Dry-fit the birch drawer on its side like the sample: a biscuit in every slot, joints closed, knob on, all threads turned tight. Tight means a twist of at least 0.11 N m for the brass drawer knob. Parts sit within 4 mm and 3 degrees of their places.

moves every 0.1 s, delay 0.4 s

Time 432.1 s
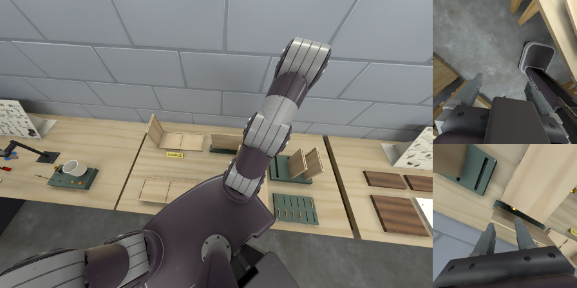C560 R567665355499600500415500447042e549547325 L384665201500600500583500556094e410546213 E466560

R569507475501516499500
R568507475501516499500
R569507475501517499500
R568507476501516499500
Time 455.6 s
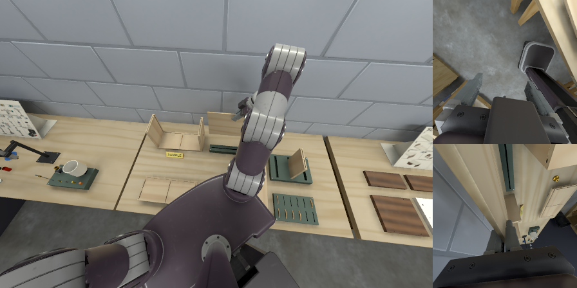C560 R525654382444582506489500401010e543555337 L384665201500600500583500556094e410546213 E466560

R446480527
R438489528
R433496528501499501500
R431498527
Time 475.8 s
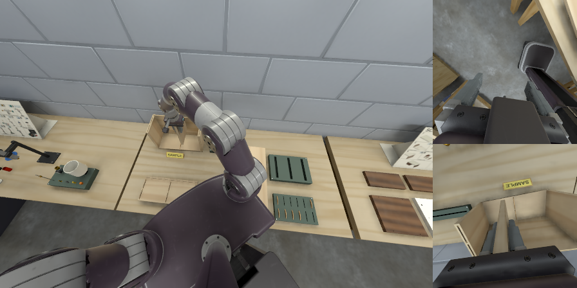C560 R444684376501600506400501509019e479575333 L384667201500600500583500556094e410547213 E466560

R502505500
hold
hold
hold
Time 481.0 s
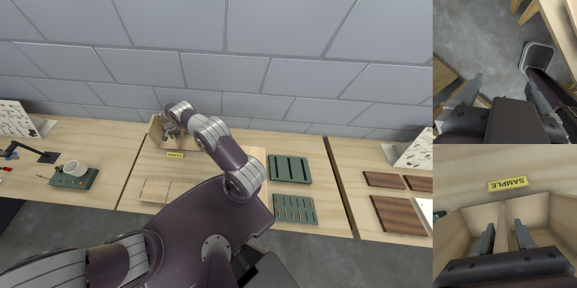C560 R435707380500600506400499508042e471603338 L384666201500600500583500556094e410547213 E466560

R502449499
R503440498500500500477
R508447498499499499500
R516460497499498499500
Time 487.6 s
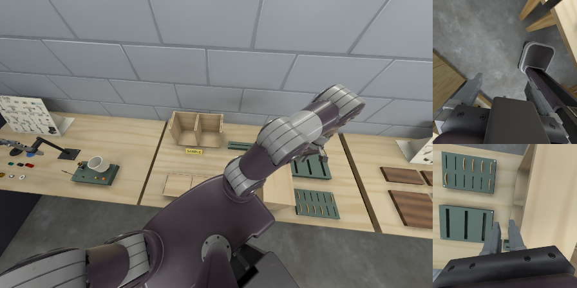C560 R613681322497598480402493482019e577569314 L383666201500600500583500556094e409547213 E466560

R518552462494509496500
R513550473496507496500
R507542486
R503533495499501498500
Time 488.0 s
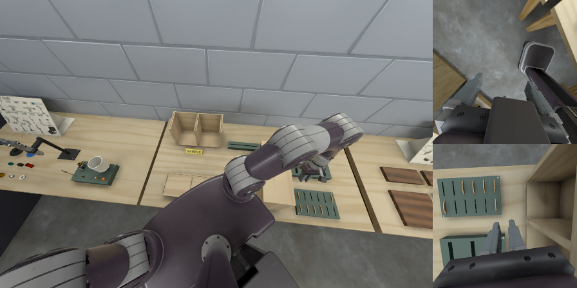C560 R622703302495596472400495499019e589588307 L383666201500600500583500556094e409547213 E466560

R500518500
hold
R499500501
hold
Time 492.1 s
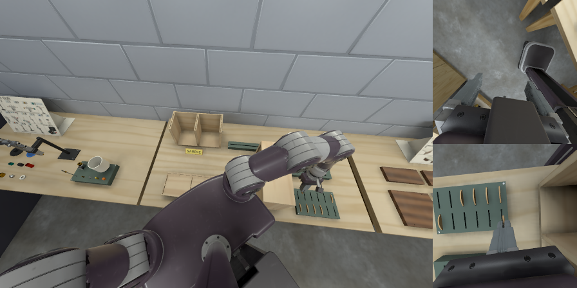C560 R624713296497595469400496497002e591597305 L383666201500600500583500556094e409547213 E466560

R472445536506475506500
R466454536506475506500
R459463536506475505500
R451475537506475505500
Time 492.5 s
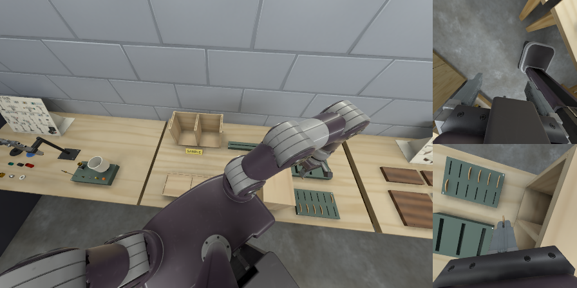C560 R615687310498597476408489463002e581572310 L383666201500600500583500556094e409547213 E466560

R445484538506475504500
R440493538506475504500
R437498538507475504500
R435500538507474503500
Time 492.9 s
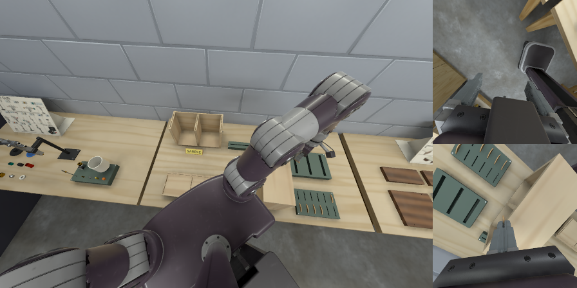C560 R602667325499599483427488432002e566555312 L383666201500600500583500556094e409547213 E466560

R434500538506474502500
R434500538506475502500
R434500538506475502500
R435500538506474501500
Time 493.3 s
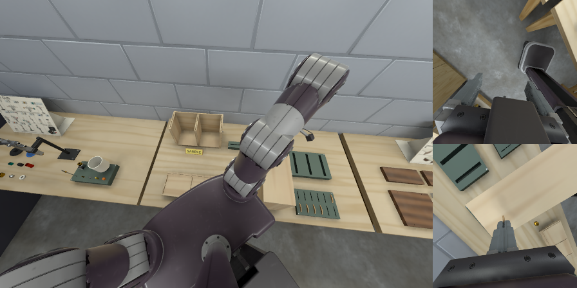C560 R578663341500600491456492410002e551549316 L384666201500600500583500556094e410547213 E466560

R435500539506474501500
R435500539506474500500
R435500539506474500500
R435500538506474499500
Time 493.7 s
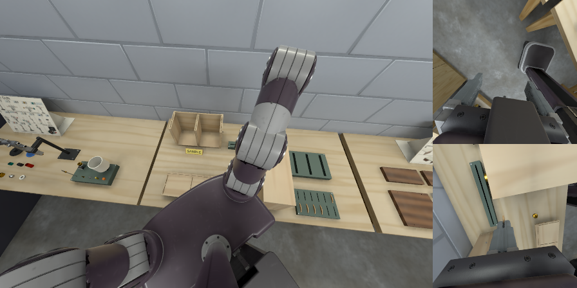C560 R552663357501600499491499400002e537547321 L384666201500600500583500556094e410547213 E466560

R435499538506475499500
R435499538506475498500
R435500538506475497500
R434500538506474497500
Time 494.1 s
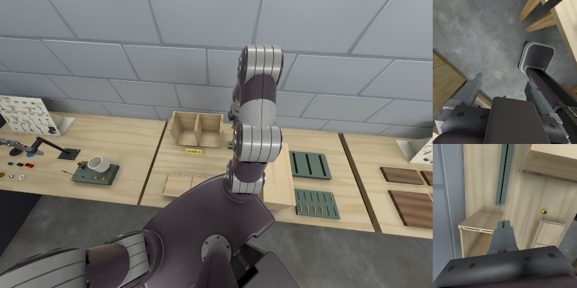C560 R525663373502600506528506404002e523550327 L384666201500600500583500556094e410547213 E466560

R434500536506474497500
R433501531506475496500
R432504526506475495500
R431506520506475494500
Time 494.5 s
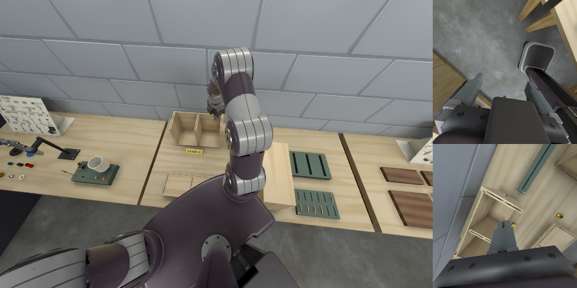C560 R499664388502599514560510421002e509555334 L384666201500600500583500556094e410547213 E466560

R430508515506475494500
R430510510506476494500
R434511506505477494500
R448510503504482495500
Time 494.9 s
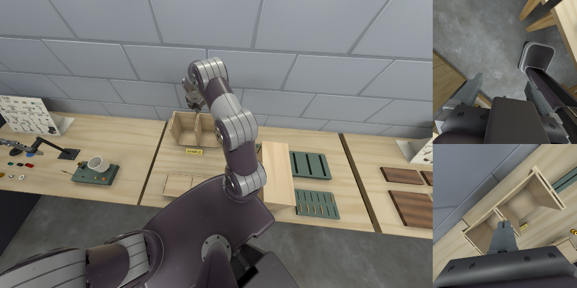C560 R471665401503598522585509448002e495565339 L384666201500600500583500556094e410547213 E466560

R464507502503487497500
R481503501502493499500
hold
hold
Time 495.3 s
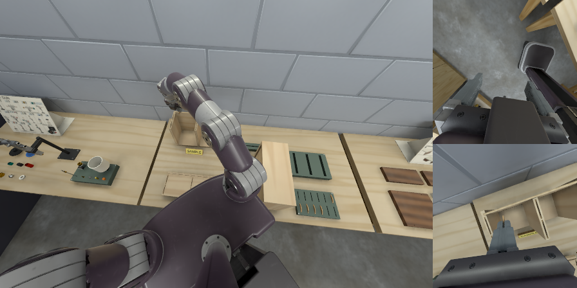C560 R443669406504595529598502480002e479580340 L384667201500600500583500556094e410547213 E466560

hold
hold
hold
R502500499
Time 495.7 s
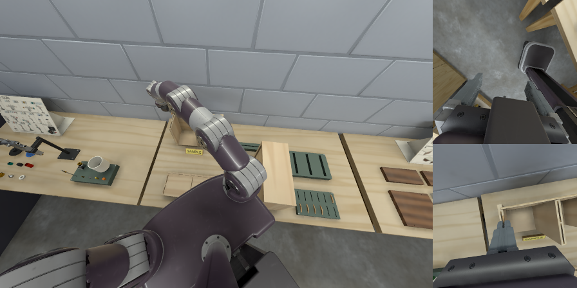C560 R433671407503594533600500492002e473588340 L384667201500600500583500556094e411547213 E466560

hold
R503499499
hold
hold
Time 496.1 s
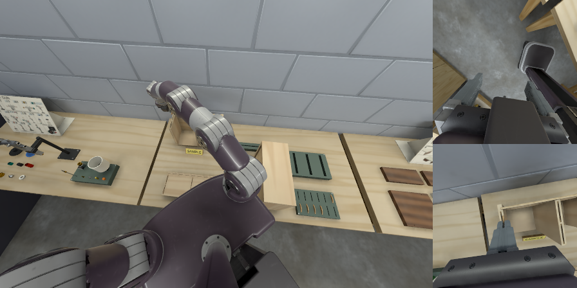C560 R433671407503594533600500492002e473588340 L384667201500600500583500556094e410547213 E466560

hold
B502501500
B508504500
B512506499
B510504499
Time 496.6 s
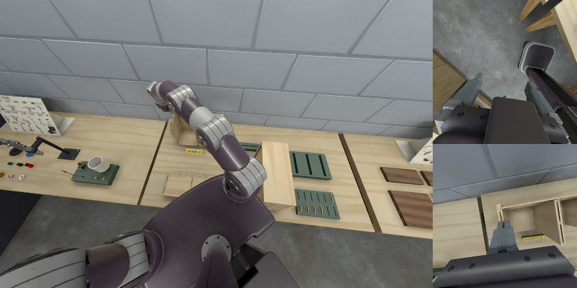C560 R433671407503595533600500492002e473587340 L384667201500600500583500556094e410547213 E466560

hold
hold
hold
hold
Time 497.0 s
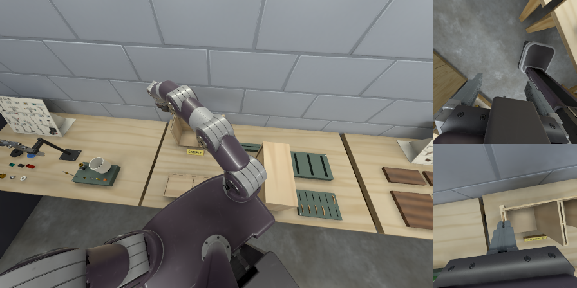C560 R433671407503594533600500492002e473587340 L384666201500600500583500556094e410547213 E466560

hold
hold
hold
hold
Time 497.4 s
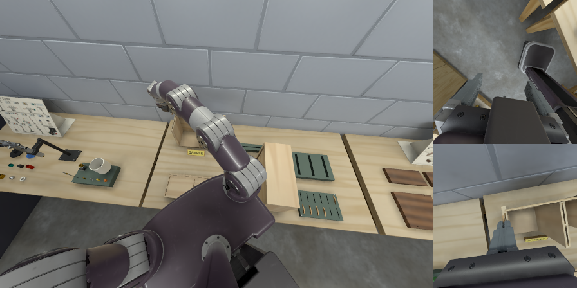C560 R434671407503594533600500492002e473587340 L384666200500600500583500556094e410547213 E466560

hold
R501495499
R499495500
R499505501501499500500
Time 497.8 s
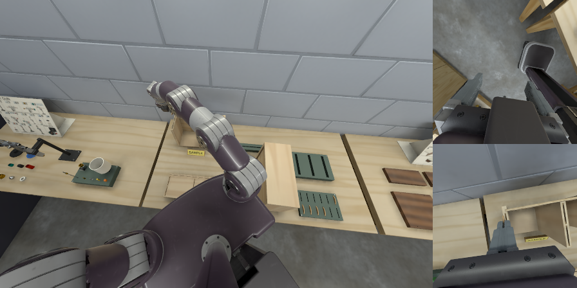C560 R434671407503595532600500492002e474587340 L384667201500600500583500556094e411547213 E466560

R500517500
R501522500
R501520500500500501500
R502512500
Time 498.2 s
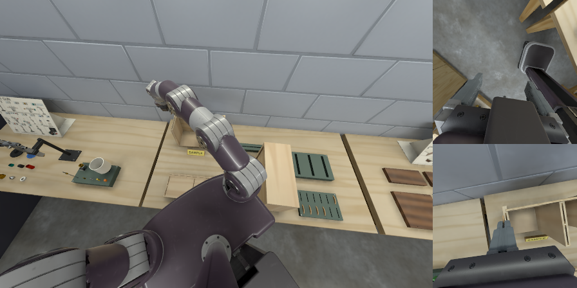C560 R433670407503594533600500492002e473587340 L384667201500600500583500556094e410547213 E466560

hold
hold
R501499499
hold
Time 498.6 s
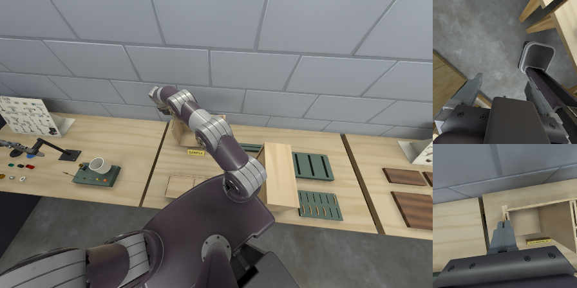C560 R433679407503594533600500492002e472592340 L384667201500600500583500556094e410547213 E466560

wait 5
R502500500
R504502499
R506505498500501500500
R505506498
R503507499
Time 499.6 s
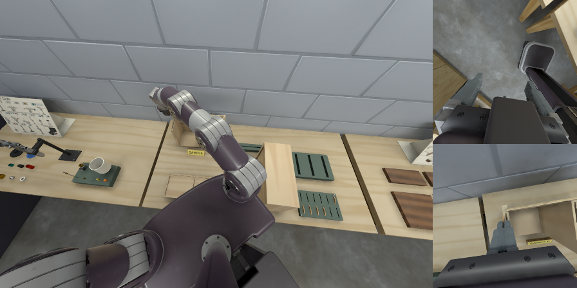C560 R433679407502594533600500492002e472593341 L384667201500600500583500556094e410547213 E466560

R501510500
R501513500
R501515500
R502517500
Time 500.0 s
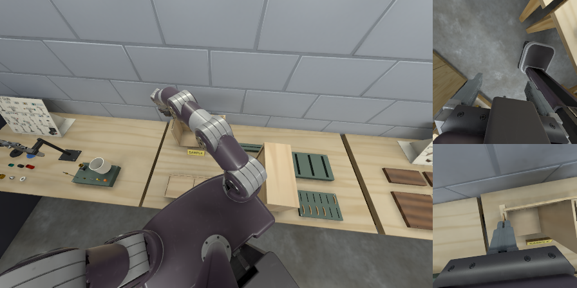C560 R434681406503594533600500491002e473593341 L384667201500600500583500556094e410547213 E466560

hold
hold
R502512500
R502513500
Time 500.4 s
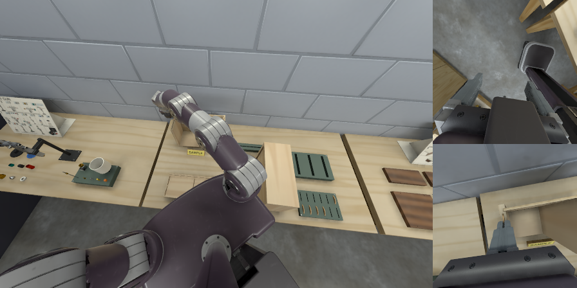C560 R433685407503594534600500492002e472597342 L384667201500600500583500556094e410547213 E466560

hold
R503514500
hold
hold
R503511499
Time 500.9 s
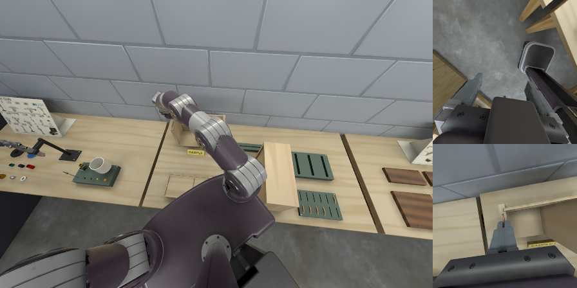C560 R433685408502594534600501492002e471598343 L384667201500600500583500556094e410547214 E466560

R503508499
R503505499
R504504499
R504503499
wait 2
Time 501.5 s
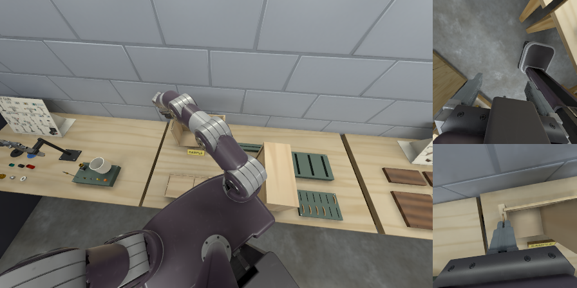C560 R433685407502594534600501492002e472597342 L384667201500600500583500556094e410547214 E466560

R501499500500500500500
hold
hold
hold
hold
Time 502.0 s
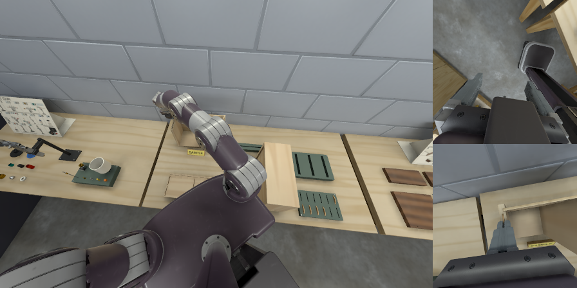C560 R434685407502594534600501492002e472596342 L384667201500600500583500556094e410547213 E466560

hold
hold
hold
R502499500500500500516
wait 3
R502497499
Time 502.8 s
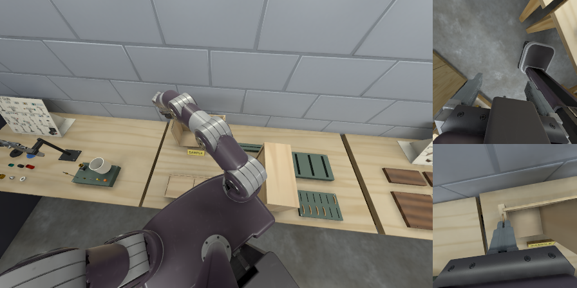C560 R434685407503594534600500492002e472596341 L384666201500600500583500556094e410547213 E466560

R503486498
R507476498499502501500
R517473497499505502500
R531478495498509503500
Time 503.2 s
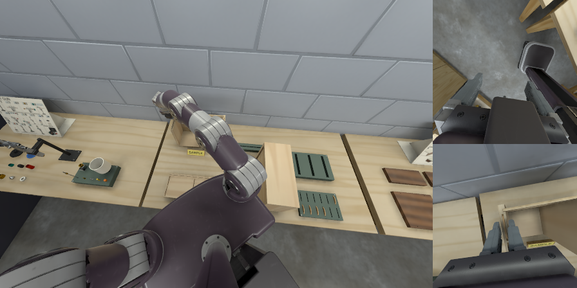C560 R434685407503594534600500492018e472596341 L384667201500600500583500556094e410547213 E466560

R547483493497515505500
R561487491495520506500
R568489487495522507500
R570490483495523507500
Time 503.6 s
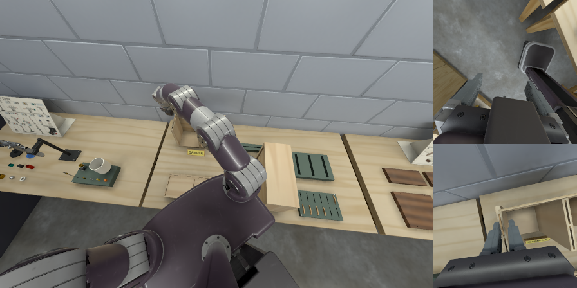C560 R438677406502594533599502487018e475588340 L384667201500600500583500556094e411547213 E466560

R568492477494524506500
R566494472494524506500
R564497467494524505500
R563499462494525505500
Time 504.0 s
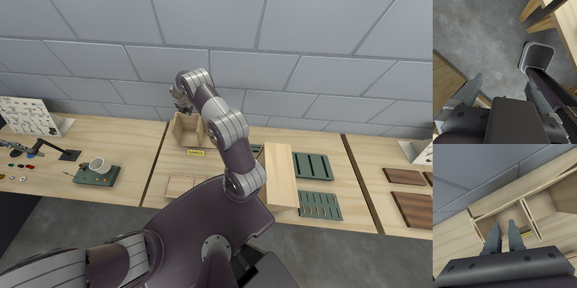C560 R462671401501596527591510460018e487572340 L384666201500600500583500556094e410547213 E466560

R562500459494525504500
R562501458494524503500
R561501458494524503500
R561501458494525503500
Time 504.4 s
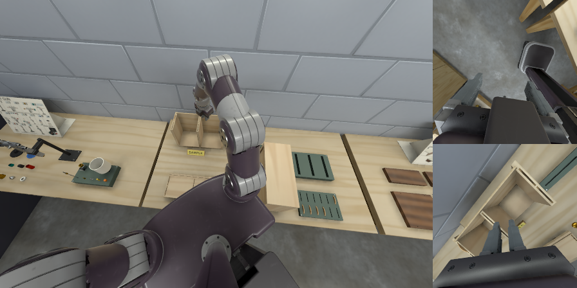C560 R489669390500598519571513431018e502560336 L384666201500600500583500556094e410547213 E466560

R561501458494525502500
R561501459494525502500
R561501458493525501500
R561500458493525501500
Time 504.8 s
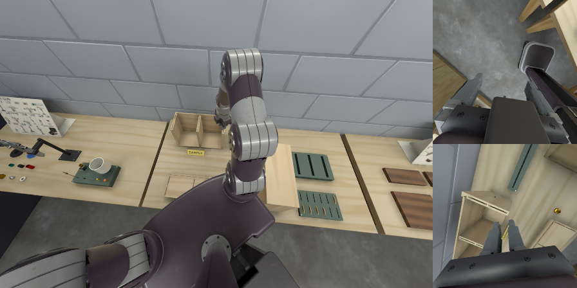C560 R517669370500599511538511408018e519551328 L384666201500600500583500556094e410547213 E466560

R561500458494524500500
R561501458494524499500
R561500458493525499500
R561500459493525499500
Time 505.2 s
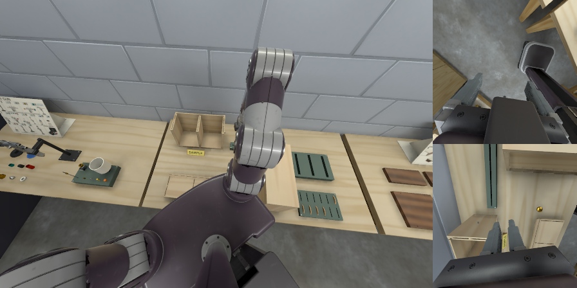C560 R541669353498600503503503400018e534549322 L384666201500600500583500556094e410547213 E466560

R561500459493524498500
R561500458493524497500
R561500458493525497500
R560501459493525496500
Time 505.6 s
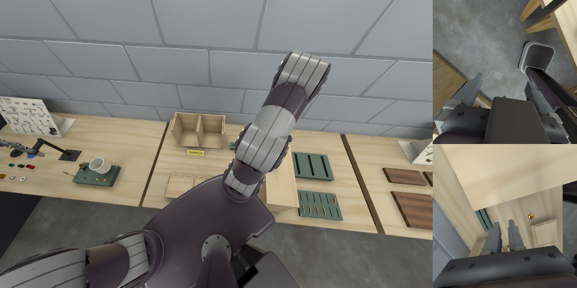C560 R563669338497600497473496404018e544548317 L384666201500600500583500556094e410547213 E466560

R557505459493524496500
R553510459492524496500
R548519459492524495500
R542528459493524494500
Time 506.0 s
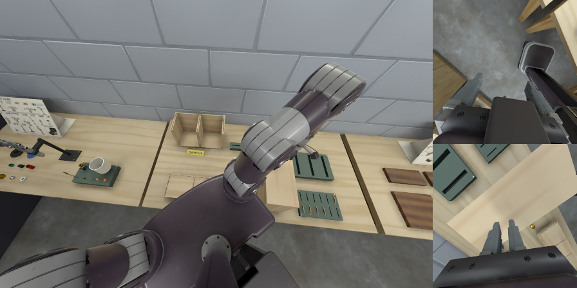C560 R587669321497599490442490419018e558550309 L384666201500600500583500556094e409547213 E466560

R535538459493524494500
R530546459493524494500
R527551459493524493500
R525554459493524493500
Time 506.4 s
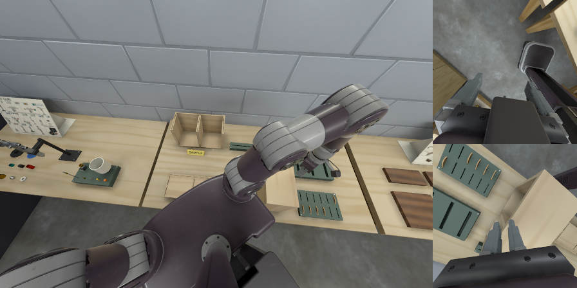C560 R608675304496598481418486445018e572558303 L383666201500600500583500556094e409547213 E466560

R523555459493524492500
R521555461493522492500
R518554468494518493500
R513551477496513495500
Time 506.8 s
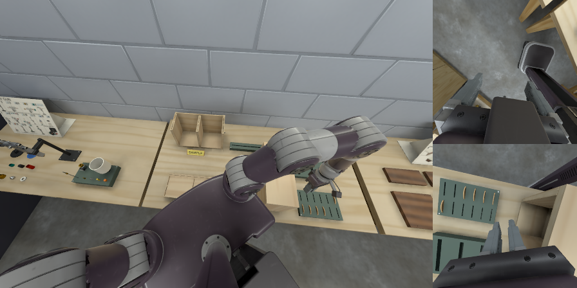C560 R620695287495596474403489478018e586576297 L383666201500600500583500556094e409547213 E466560

R507542489497507496500
R502531496
R500517500
hold
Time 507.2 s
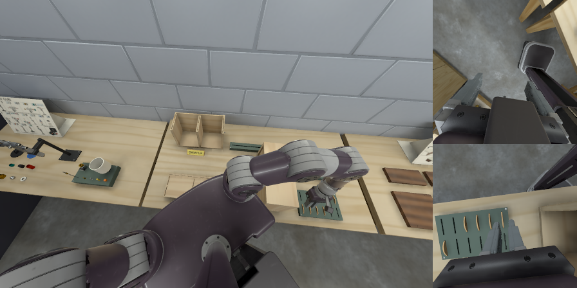C560 R628718272494594468400496507018e595600290 L383666201500600500583500556094e409547213 E466560

hold
hold
hold
R499499501
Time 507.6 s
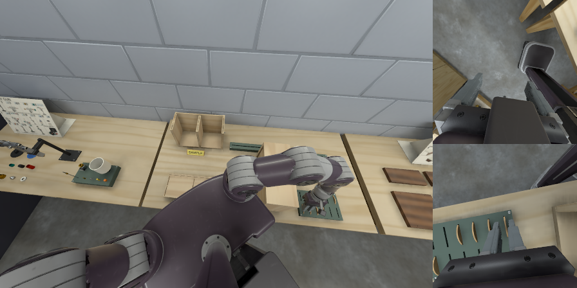C560 R629729270495594466401499511018e596614289 L383666201500600500583500556094e409547213 E466560

R498499502
hold
hold
R499500500
R499504500501500500500
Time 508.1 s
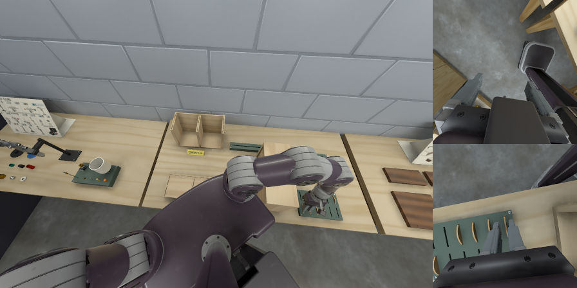C560 R629729270496594466401499511018e596614289 L383666201500600500583500556094e409547213 E466560

R499509501
R499510502
R499508502500499500494
R499505501
R500502500
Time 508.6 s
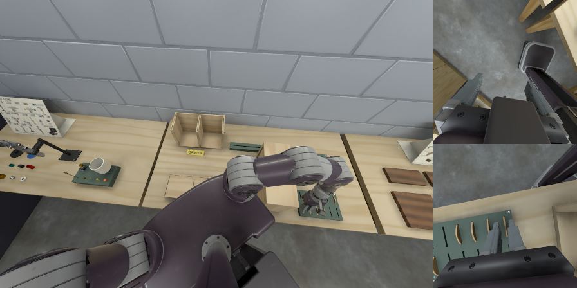C560 R628729270495594466401499511018e596614289 L383666201500600500583500556094e409547213 E466560

hold
hold
hold
R499499501500500499488
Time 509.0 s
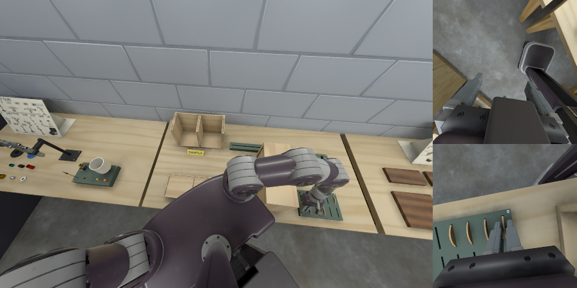C560 R628733271495594467401499510012e596618289 L383666201500600500583500556094e409547213 E466560

hold
hold
hold
hold
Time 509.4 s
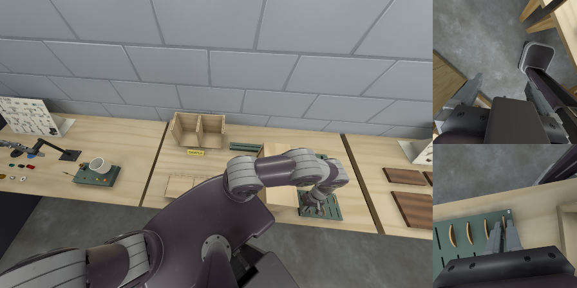C560 R628733271496594467401499510012e596618289 L383666201500600500583500556094e409547213 E466560

hold
R499494500
R498486500
R497474502
R495464505
R489452515
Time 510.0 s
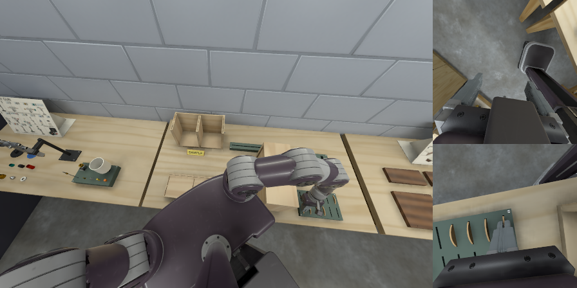C560 R628733271496594467401500510002e596618289 L383666201500600500583500556094e409547213 E466560

R482444526
R476439533
R474438536
R474439536500501502500
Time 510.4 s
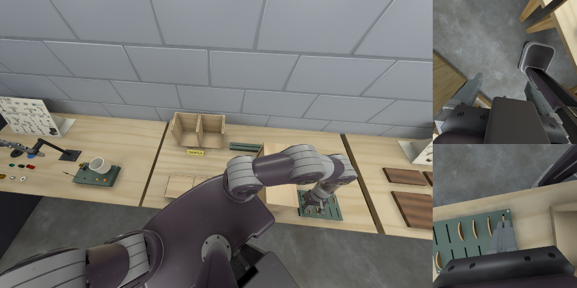C560 R628724272497594467400500510002e595608290 L383666201500600500583500556094e409547213 E466560

R473440536500500502500
R470445536501497503500
R466450537502493504500
R460460538504486506500
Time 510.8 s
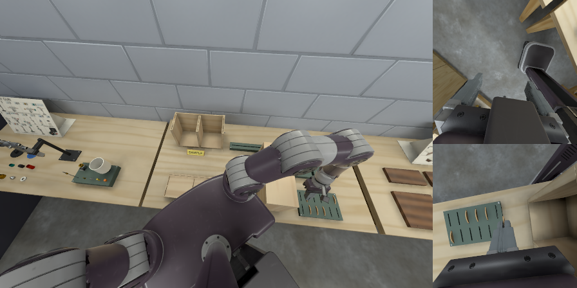C560 R620700284498594467400501510002e588584297 L383666201500600500583500556094e409547213 E466560

R453470539506479508500
R446482539508472509500
R441491540509466510500
R437497540510462509500e463485509
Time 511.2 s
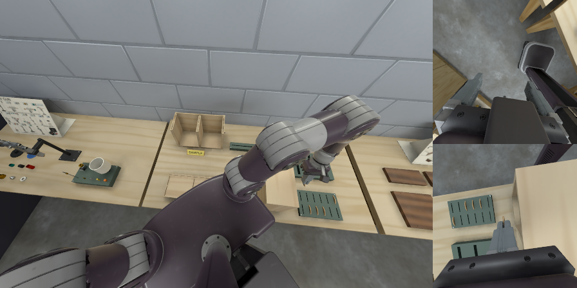C560 R608677299497595468400499505002e574564304 L383666201500600500583500556094e409547213 E466560

R435499540510459509500e463489509
R434500540510458508500e463490509
R434500540511458507500e465492509
R434501540511458506500
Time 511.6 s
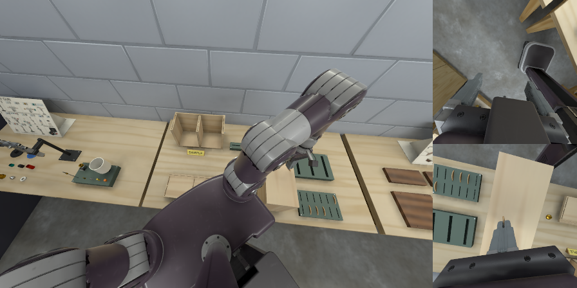C560 R584668317498597477409489460002e555551310 L384666201500600500583500556094e410547213 E466560

R435500540511457504500
R435500540510457502500
R434499540510457501500
R434499541510457500500
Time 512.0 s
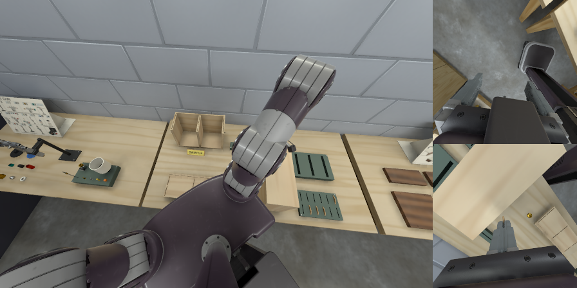C560 R561668331500599488442490419002e543548313 L384666201500600500583500556094e410547213 E466560

R434499541509457499500
R434499541509457497500
R434499540509457496500
R433499540509457494500
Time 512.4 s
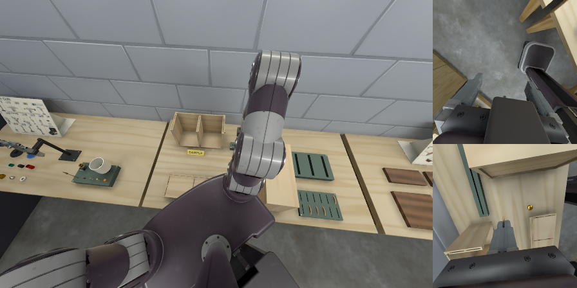C560 R535668348502600502500502400002e528547317 L384666201500600500583500556094e410547213 E466560

R434498540509458493500
R433498540509459491500
R433498537508462491500
R432498532507468492500
